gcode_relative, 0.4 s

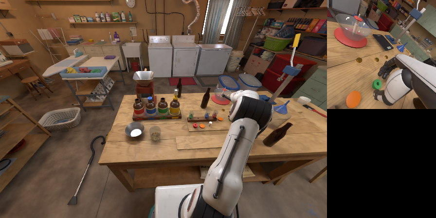R 669 -492 67, 0 0 -100, 44 -90 0, 50, tips 21 31 176, 34 102 178, 9 102 178, -14 57 94, -30 56 85. Base. Camera 26 150 748, 75 -4 -66, -5 -100 0

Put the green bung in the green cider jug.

G91 G1 X-0.2 Y-0.6 Z-17.4 A0.0 B0.0 C0.0 S28.1
M100 (thumb) -0.1 13.0 0.0
M100 (index) 0.0 -11.5 0.0
M100 (middle) 0.0 -12.7 0.0
